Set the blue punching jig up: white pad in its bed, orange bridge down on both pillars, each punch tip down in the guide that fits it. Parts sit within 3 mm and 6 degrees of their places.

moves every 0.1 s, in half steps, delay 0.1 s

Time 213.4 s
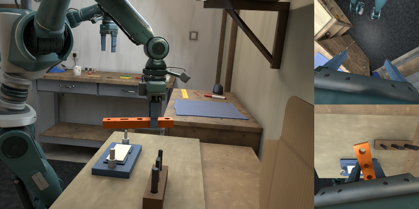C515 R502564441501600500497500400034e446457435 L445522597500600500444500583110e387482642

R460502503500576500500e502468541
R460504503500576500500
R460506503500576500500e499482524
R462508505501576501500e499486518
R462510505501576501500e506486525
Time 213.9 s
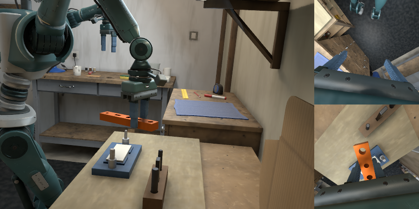C515 R492566442501600500433500426034e446450443 L445522597500600500444500583110e387482642

R460514503500576500500
R462516505500576500500
R462520505500576500500
R463524503501572499500
R470528502501556499500
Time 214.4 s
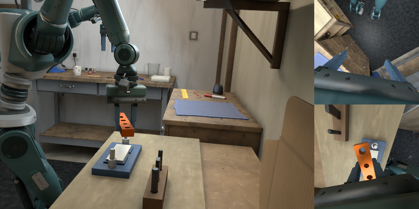C515 R481571443500600499401500488034e451448452 L445522597500600500444500583110e387482642

R479530502503538500500
R490522502501518501500
R497510503
R500504503
R500502500501500499500
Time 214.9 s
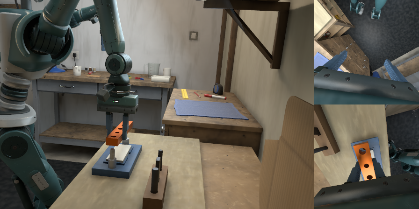C515 R478577443499600500401499513034e455451452 L445522597500600500444500583110e387482642

hold
hold
hold
R497504503506500500500
R494510503510500498500
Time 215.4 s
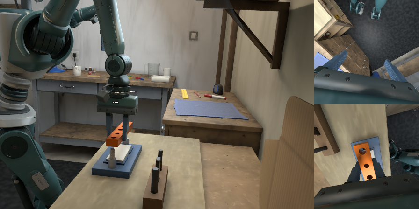C515 R478577443500600500401500513034e455451450 L445522597500600500444500583110e387482642

R496512501
R499508501
R500508503
R499510501
R499516499
